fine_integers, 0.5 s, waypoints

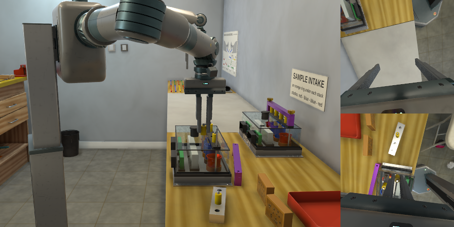R 353 -485 197, 1 0 -100, -92 39 0, 17. L 749 275 327, 0 0 -100, -89 46 0, 128. Base. Camera -164 -1388 483, 39 89 -22, 92 -40 0
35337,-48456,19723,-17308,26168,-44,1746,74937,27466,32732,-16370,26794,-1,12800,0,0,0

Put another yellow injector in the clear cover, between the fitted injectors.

44617,-38375,19204,-17300,26151,18,46,74980,27457,32710,-16372,26804,-20,12800,3,-4,-3
